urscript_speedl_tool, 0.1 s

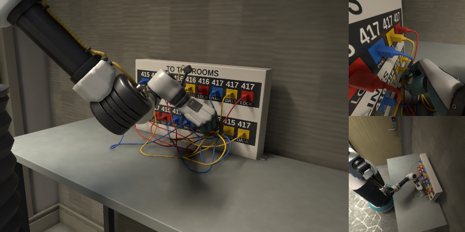R 128 280 897, 36 81 47, 77 3 -63, 0, tips 7 38 123, 25 55 126, 7 45 63, -10 43 56, -22 42 51. Base. Camera 1219, 1 26 97, 100 -3 0

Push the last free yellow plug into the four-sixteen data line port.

speedl(in_tool([0.000, 0.000, 0.000, 0.00, 0.00, 0.00]), a=5)
rq_move(254)
set_thumb([-0.003, -0.013, 0.011])
set_index([0.006, 0.008, 0.012])
set_middle([0.000, 0.000, 0.000])
set_ring([0.000, 0.000, 0.000])
set_little([0.000, 0.000, 0.000])
set_base([0.000, 0.000, 0.00])
